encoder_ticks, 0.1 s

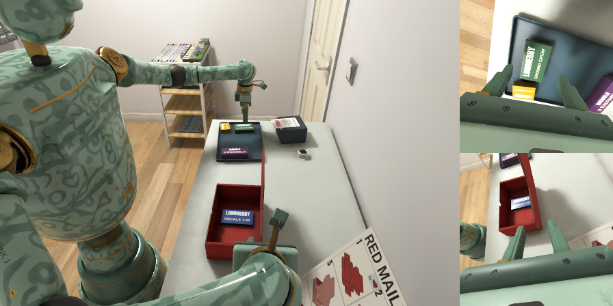R joints 62 41 -48 72 139 -98 -41, 549 -196 1043, -1 78 -62, 100 1 0, 39. L joints 43 58 -26 65 99 -115 38, 463 564 929, -1 0 -100, 13 -99 0, 80. Torso joints 379. Base. Camera 529 -556 1552, -10 79 -60, 99 11 -3
2759,2518,1501,2871,3634,936,1582,39,2536,2704,1754,2792,3170,739,2475,80,379,0,0,2048

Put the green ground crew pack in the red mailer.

2759,2518,1500,2871,3634,936,1582,39,2526,2696,1755,2780,3151,762,2456,80,379,0,0,2048
